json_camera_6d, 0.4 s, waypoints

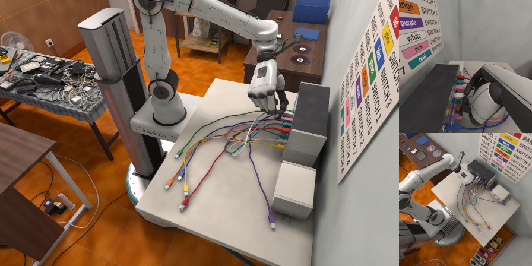R 297 -68 839, 49 79 36, -56 60 -57, 0, tips 24 53 155, 26 80 157, 9 63 93, -14 59 82, -31 58 74. Base. Camera 698, -5 -68 -73
{"arm": {"position": [0.297, -0.068, 0.839], "rotation": [0.673, -0.074, -0.736, -0.558, 0.602, -0.571], "gripper": 0.000, "thumb": [0.024, 0.053, 0.155], "index": [0.026, 0.080, 0.157], "middle": [0.009, 0.063, 0.093], "ring": [-0.014, 0.059, 0.082], "little": [-0.031, 0.058, 0.074]}, "base": [0.000, 0.000, 0.000]}

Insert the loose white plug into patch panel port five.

{"arm": {"position": [0.298, -0.068, 0.838], "rotation": [0.674, -0.075, -0.735, -0.557, 0.602, -0.572], "gripper": 0.005, "thumb": [0.025, 0.048, 0.154], "index": [0.025, 0.086, 0.157], "middle": [0.009, 0.063, 0.102], "ring": [-0.014, 0.057, 0.093], "little": [-0.030, 0.057, 0.082]}, "base": [0.000, 0.000, 0.000]}
